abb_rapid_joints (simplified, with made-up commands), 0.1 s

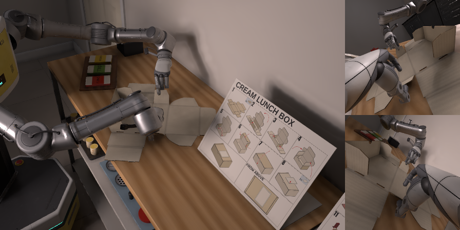R joints 64 38 -37 65 109 -77 -60, 749 -130 42, 0 29 -96, 1 96 29, 28, tips 15 20 123, 17 81 123, 7 47 80, -11 44 72. L joints 62 39 -37 70 108 -73 -56, 743 125 43, 2 -30 -95, -5 95 -30, 28, tips 15 -19 122, 17 -81 124, 7 -47 80, -10 -44 71. Torso joints 578. Base. Camera 929 -1182 920, -8 79 -60, 99 10 0
T_ROB_R: MoveAbsJ [64.1,37.9,-37.3,64.7,109.1,-76.8,-59.9], v10, fine, tool0;
T_ROB_R: g_MoveTo 27.7;
T_ROB_R: Set_thumb [14.6,20.0,122.6];
T_ROB_R: Set_index [17.0,81.1,123.0];
T_ROB_R: Set_middle [6.6,46.6,80.4];
T_ROB_R: Set_ring [-10.8,43.7,71.7];
T_ROB_L: MoveAbsJ [62.2,39.4,-37.5,70.1,108.0,-73.2,-55.7], v10, fine, tool0;
T_ROB_L: g_MoveTo 28.1;
T_ROB_L: Set_thumb [14.6,-19.5,121.9];
T_ROB_L: Set_index [16.5,-80.5,123.8];
T_ROB_L: Set_middle [7.1,-47.0,80.1];
T_ROB_L: Set_ring [-10.4,-43.8,70.9];
Set_torso [578.4];
Set_base [0.0,0.0,0.0];

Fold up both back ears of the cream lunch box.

T_ROB_R: MoveAbsJ [62.9,36.9,-33.5,64.2,112.5,-75.8,-61.4], v200, fine, tool0;
T_ROB_R: g_MoveTo 27.0;
T_ROB_R: Set_thumb [15.3,21.3,122.5];
T_ROB_R: Set_index [16.9,81.1,122.8];
T_ROB_R: Set_middle [6.6,46.5,80.4];
T_ROB_R: Set_ring [-10.8,43.2,71.6];
T_ROB_L: MoveAbsJ [61.0,38.3,-33.9,69.5,111.5,-72.2,-57.3], v150, fine, tool0;
T_ROB_L: g_MoveTo 26.4;
T_ROB_L: Set_thumb [14.6,-20.5,122.9];
T_ROB_L: Set_index [16.5,-79.5,123.8];
T_ROB_L: Set_middle [7.1,-47.0,80.2];
T_ROB_L: Set_ring [-10.4,-43.8,71.0];
Set_base [0.1,0.0,0.0];
